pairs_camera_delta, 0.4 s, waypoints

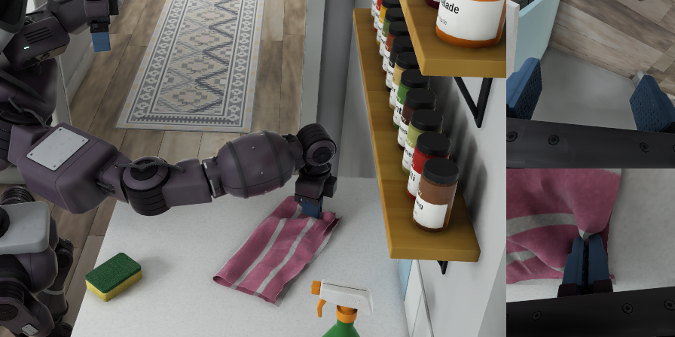R 130 89 1508, 1 79 61, 39 -56 73, 3. L -365 -317 1643, -1 81 59, -20 -58 79, 94. Camera 990, 1 -81 -59

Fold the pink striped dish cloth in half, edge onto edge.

R: position x=+2 y=+4 z=+7 grip=+35 | L: position x=+0 y=+0 z=+0
